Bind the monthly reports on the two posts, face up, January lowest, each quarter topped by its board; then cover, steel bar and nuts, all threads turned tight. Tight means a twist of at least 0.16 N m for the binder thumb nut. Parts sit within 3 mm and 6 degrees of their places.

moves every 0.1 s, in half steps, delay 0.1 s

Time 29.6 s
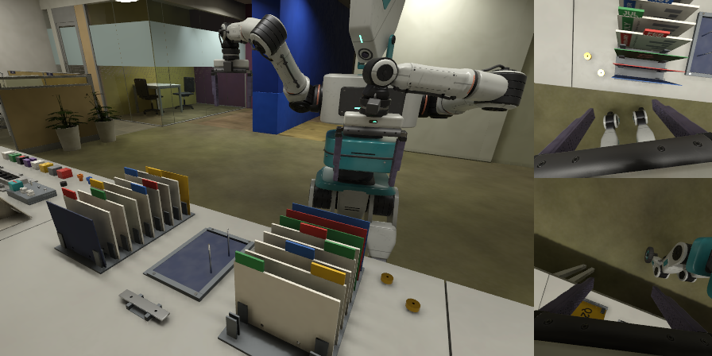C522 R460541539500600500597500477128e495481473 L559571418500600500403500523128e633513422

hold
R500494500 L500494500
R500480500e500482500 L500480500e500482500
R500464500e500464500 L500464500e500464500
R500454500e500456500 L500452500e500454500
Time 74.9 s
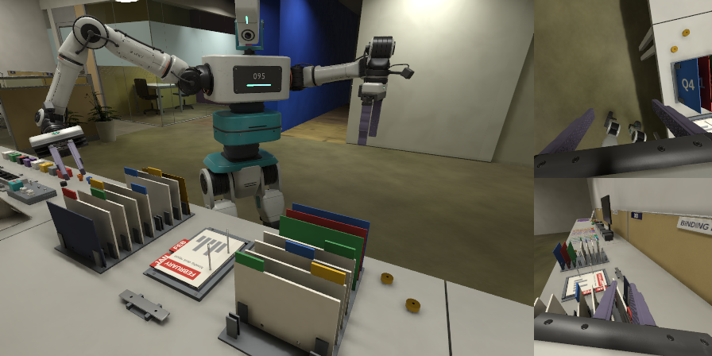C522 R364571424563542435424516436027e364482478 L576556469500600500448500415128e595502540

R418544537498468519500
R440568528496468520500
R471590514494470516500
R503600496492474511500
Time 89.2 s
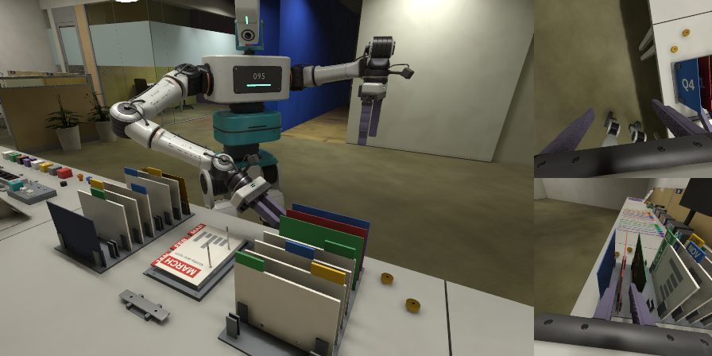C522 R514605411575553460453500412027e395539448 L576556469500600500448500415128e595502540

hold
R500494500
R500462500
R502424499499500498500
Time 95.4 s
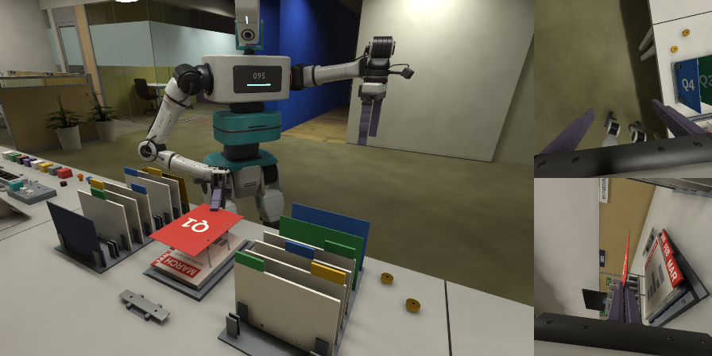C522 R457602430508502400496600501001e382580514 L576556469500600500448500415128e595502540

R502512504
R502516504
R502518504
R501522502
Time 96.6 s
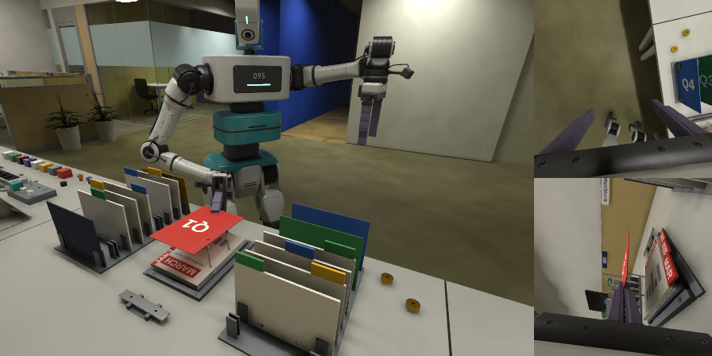C522 R457603430506498400497600498001e384582514 L576556469500600500448500415128e595502540

R501498502
R501502502
hold
hold
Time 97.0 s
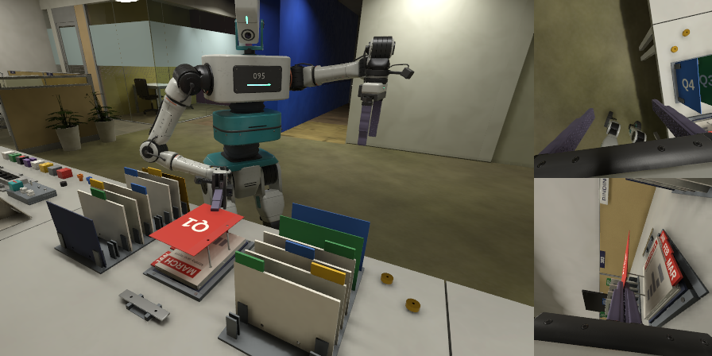C522 R457602430506501400496600501001e383581515 L576556469500600500448500415128e595502540

hold
R500506500
hold
R500510500
R500516500
R500518500
R500522500
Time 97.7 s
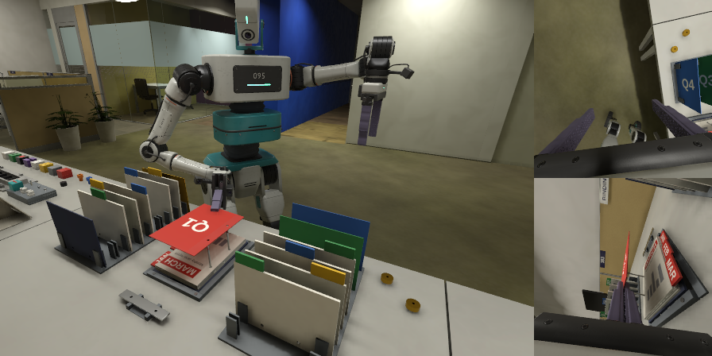C522 R457602430507501400496600500001e383581515 L576556469500600500448500415128e595502540

R500524500
R500524500
hold
hold
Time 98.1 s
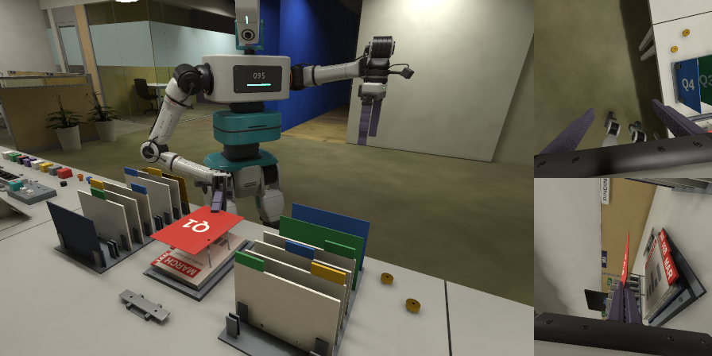C522 R458603430507498400497600498001e384582515 L576556469500600500448500415128e595502540

hold
R498508501
R498498501
R500498500e491494495
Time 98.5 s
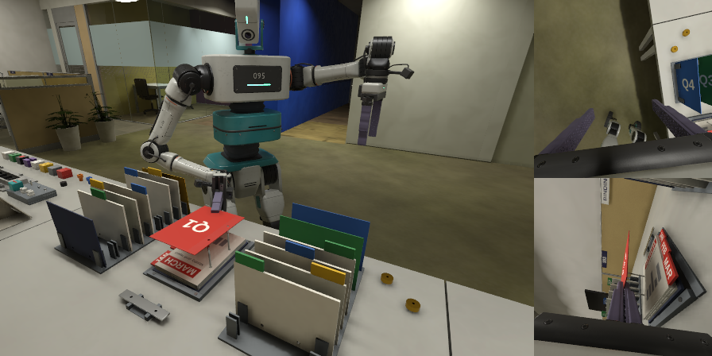C522 R457603430507499400497600498001e384582515 L576556469500600500448500415128e595502540

hold
R500504500
hold
hold
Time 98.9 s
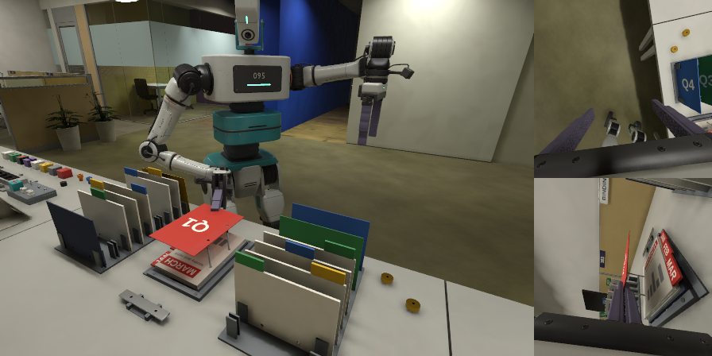C522 R457602430507501400496600501001e383581514 L576556469500600500448500415128e595502540

R499506503
R497506504
R497510504
R497516504
R499520503
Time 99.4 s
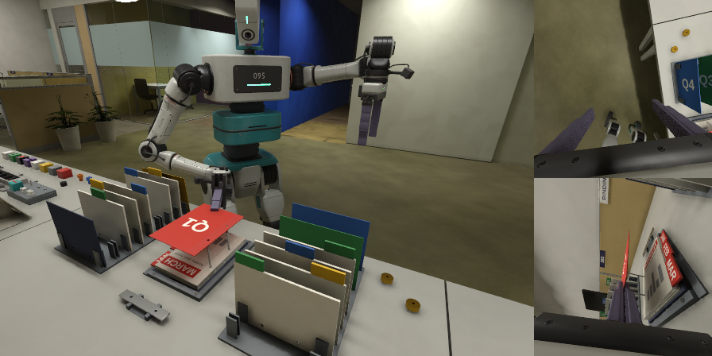C522 R457602430507501400496600501001e382581514 L576556469500600500448500415128e595502540

R499522503
R499522503
R497524504
hold
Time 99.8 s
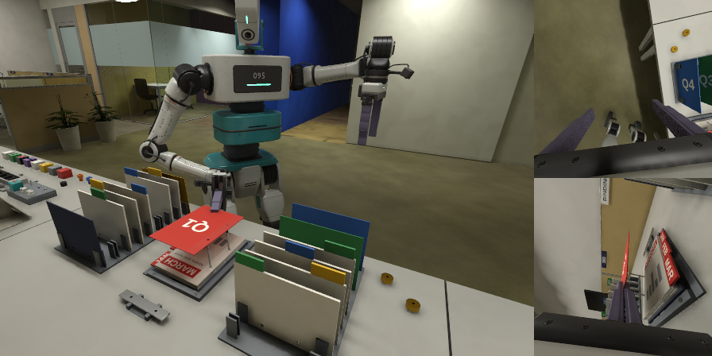C522 R457603430507499400497600498001e383581514 L576556469500600500448500415128e595502540

R499522503
hold
hold
R497508504
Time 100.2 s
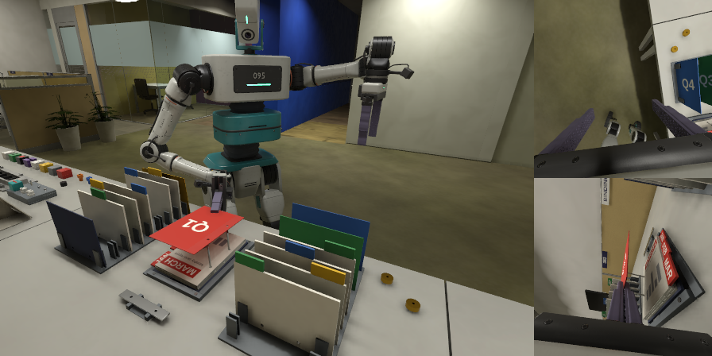C522 R457603430507498400497600497001e383581514 L576556469500600500448500415128e595502540

R497498504
R499498503
R499502503
hold
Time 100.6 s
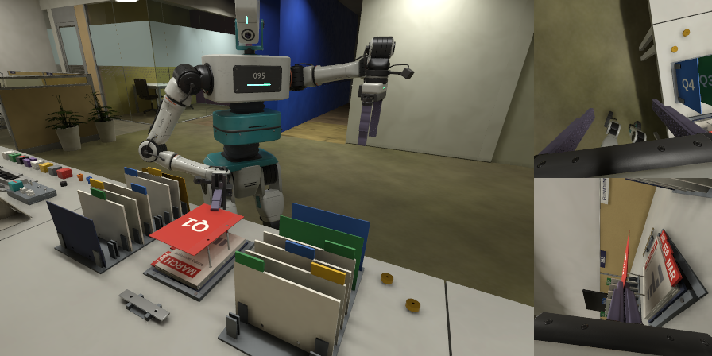C522 R457602430507501400496600501001e382581514 L576556469500600500448500415128e595502540

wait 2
R499506498
R498506496
R498510496
R498516496
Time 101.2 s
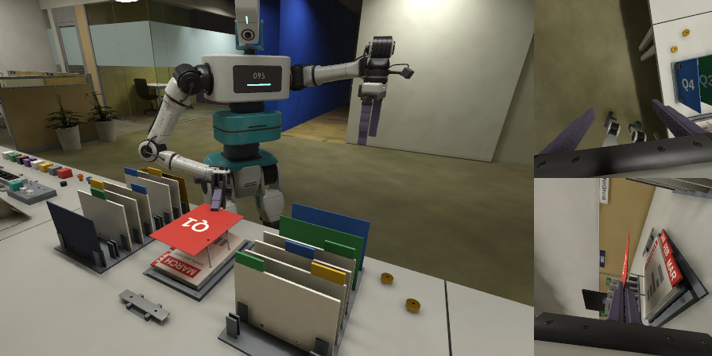C522 R457602430507502400496600501001e382581514 L576556469500600500448500415128e595502540

R499520498
R499522498
R499522498
R497524499
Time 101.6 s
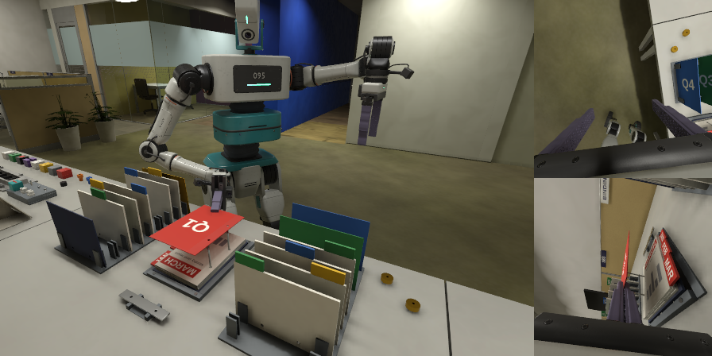C522 R457603430507499400497600499001e383581514 L576556469500600500448500415128e595502540

hold
hold
hold
hold
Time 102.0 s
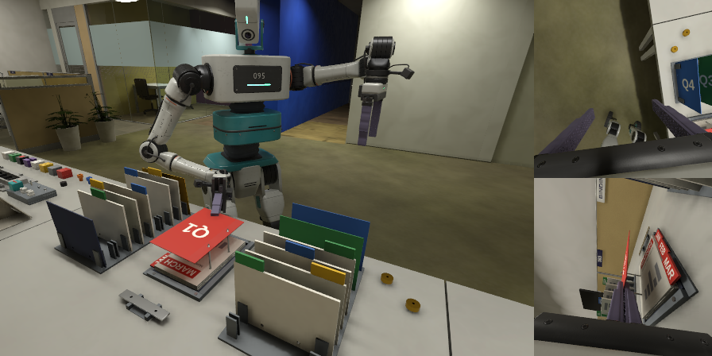C522 R457606430507503400495600503001e383581514 L576556469500600500448500415128e595502540

hold
R499522498507502501500
R499542498513502500500
R500550500517502499500
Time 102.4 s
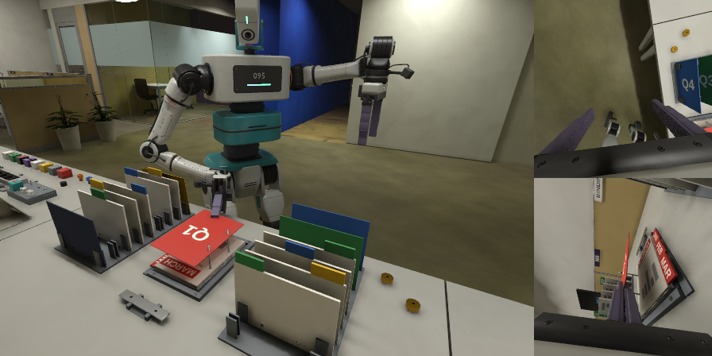C522 R457608429507506400495600506001e383581514 L576556469500600500448500415128e595502540

R500546500515502499518
R500528500509502500500
hold
hold
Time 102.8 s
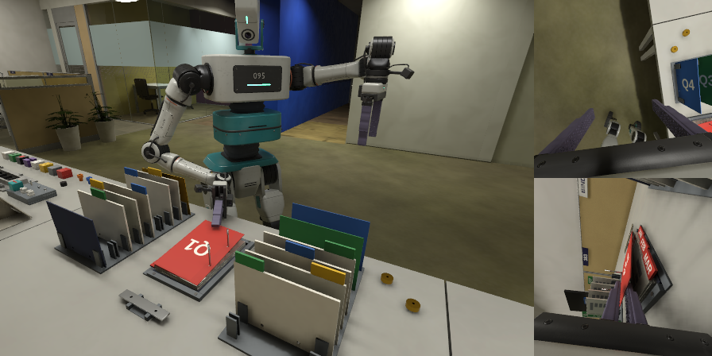C522 R457616429506515401495599515019e385582515 L576556469500600500448500415128e595502540

Re498500492
Re493496468
R502500499e490490447
Re493488439
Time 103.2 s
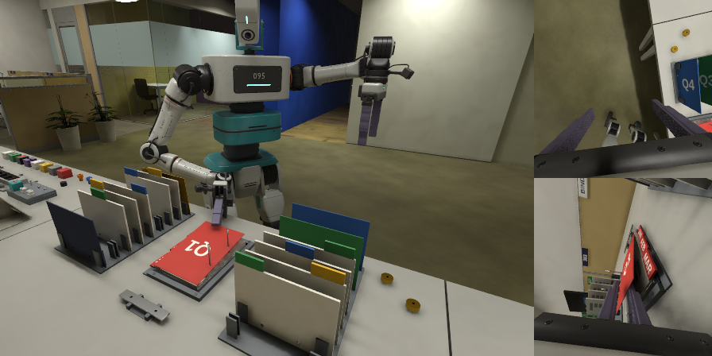C522 R457616429506515401495599515019e384582512 L576556469500600500448500415128e595502540

Re495486438
Re498486439
R500500500e501484442
Re505484445
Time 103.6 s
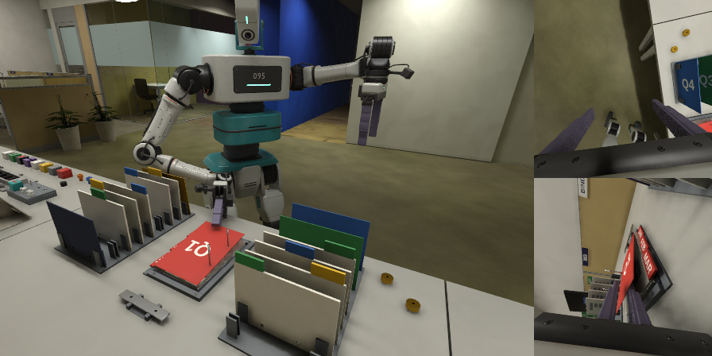C522 R457616429506515401495599515019e384579499 L576556469500600500448500415128e595502540

R498498514
R493496532e495496498
R493494545
R493492545500500500508
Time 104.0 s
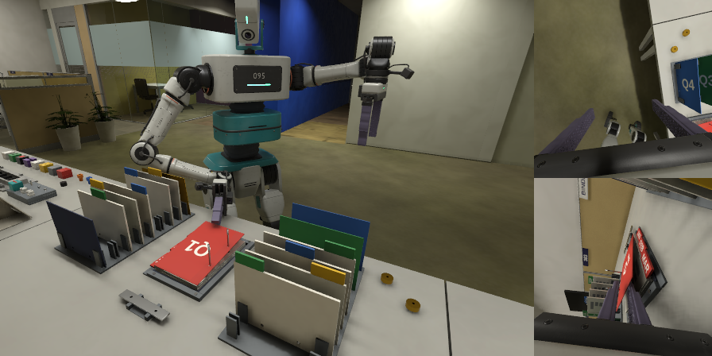C522 R456616434506515401495599515019e384577492 L576556469500600500448500415128e595502540

R492468526501494506500
R490436494502484514500
R491414480501476521500
R493402486498472523500
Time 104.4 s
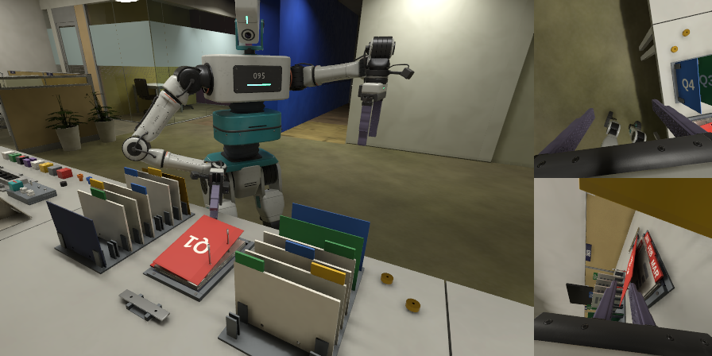C522 R454606437513517402487598516027e378572492 L576556469500600500448500415128e595502540

R505404482496472524500
R521414470493472523500e465422450
R535426452489472523500
R543438437487472524500
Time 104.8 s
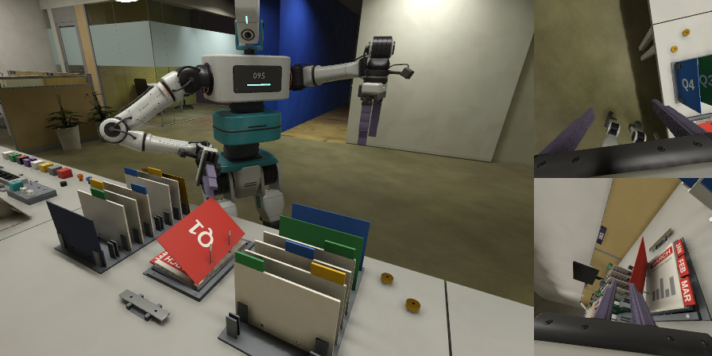C522 R457587432530519406466594508027e366555482 L576556469500600500448500415128e595502540

R548452428487472524500
R549462426489474523500
R546478420487474524500
R545486423487474524500
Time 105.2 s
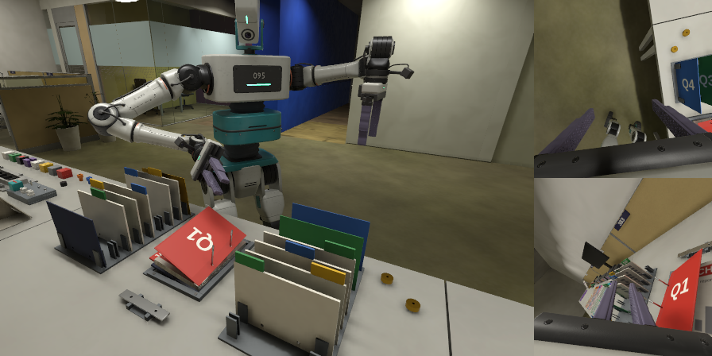C522 R467577417545517412450586491027e365544474 L576556469500600500448500415128e595502540

R540496426487474524500
R534502426487472524500
R529508426487472524500
R526514430487474524500
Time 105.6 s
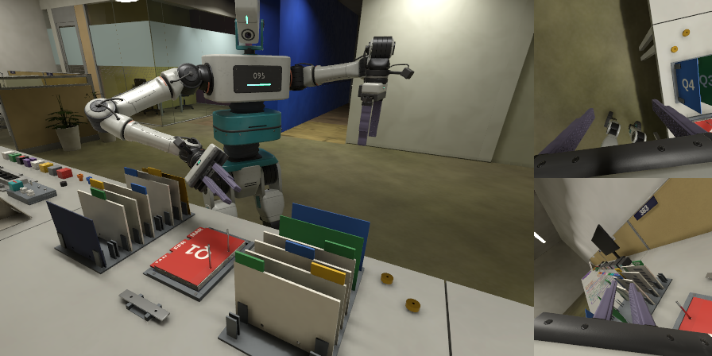C522 R475575402557517420440576474027e366539469 L576556469500600500448500415128e595502540

R522520434489474523500
R516522437489474523500
R513524443487474524500
R508524447487474524500
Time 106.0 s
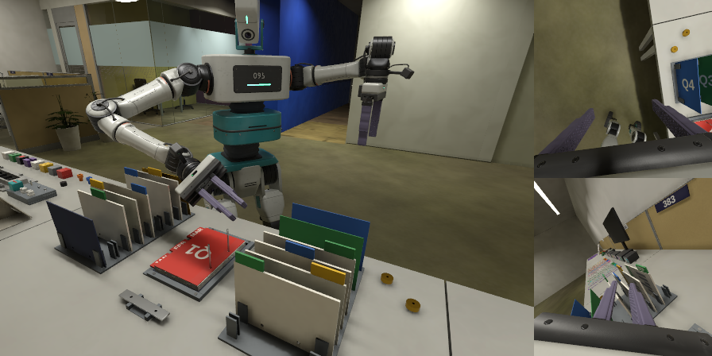C522 R480579386570522432435559452027e370539466 L576556469500600500448500415128e595502540

R504524454487474524500
R501522460487474524500
R496522469488476526500
R492518475487476528500
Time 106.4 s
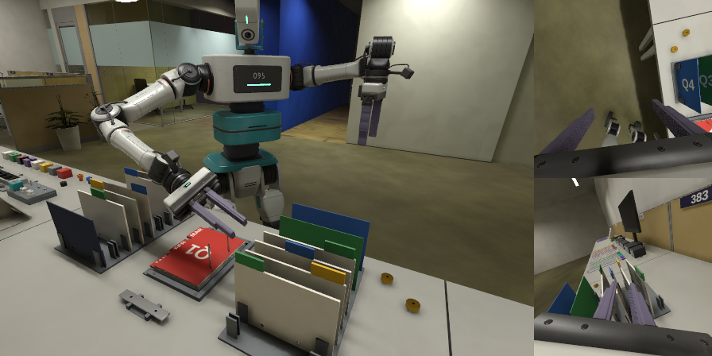C522 R481583376578529444438541434027e375542462 L576556469500600500448500415128e595502540

R494518478487478528500
R497520484487480528500
R502524490488480530500e520492482
R506528493488482530500
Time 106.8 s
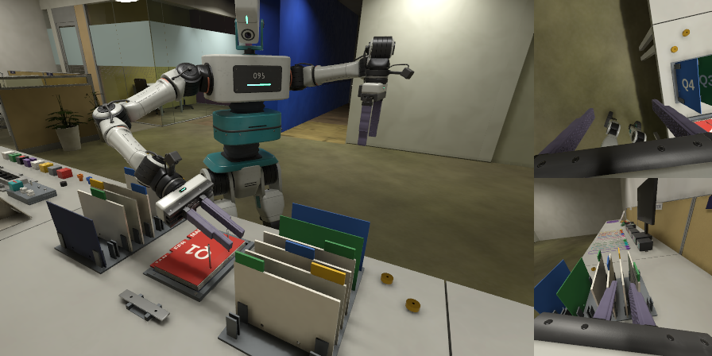C522 R480588372579540454443521420027e379541458 L576556469500600500448500415128e595502540

R515538490487482528500
R523548487487482528500
R518538491490488520500
R507514497
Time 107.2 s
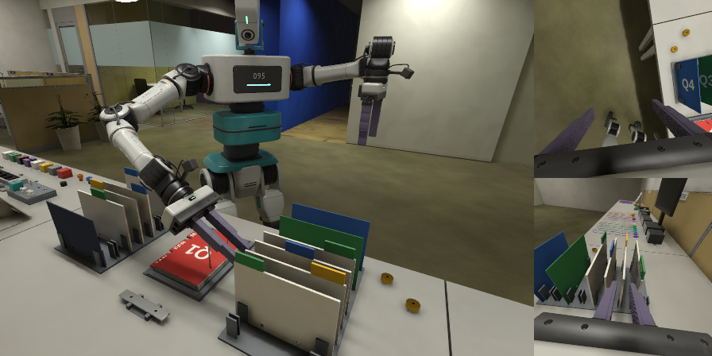C522 R483595370576552460452503413027e387541454 L576556469500600500448500415128e595502540

R500502500
hold
hold
R510516493
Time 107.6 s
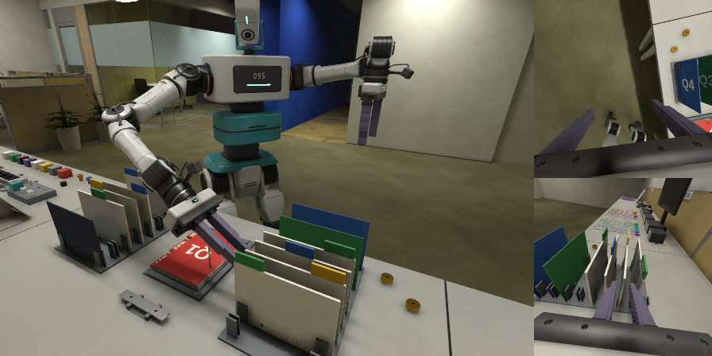C522 R484597370575553460453500412027e388542453 L576556469500600500448500415128e595502540

R523532487
R529542486
R524538486
R514522491
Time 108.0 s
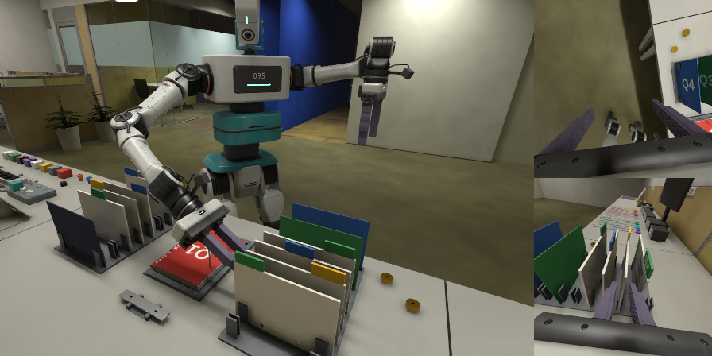C522 R489604367575553460453500412027e394546452 L576556469500600500448500415128e595502540

hold
hold
R500500500500500500473
hold
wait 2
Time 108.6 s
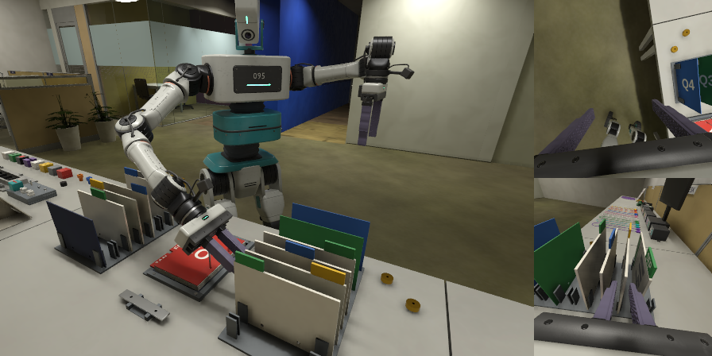C522 R490606367575553460453500412027e398548452 L576556469500600500448500415128e595502540

hold
hold
R500494500
R500460500
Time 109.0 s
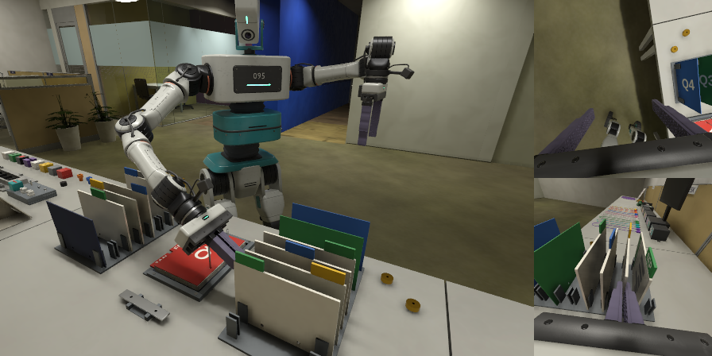C522 R490606367575553460453500412004e398548452 L576556469500600500448500415128e595502540

R501422497
R503404496497500493500
R506404495492500484500
R502410495493504477500
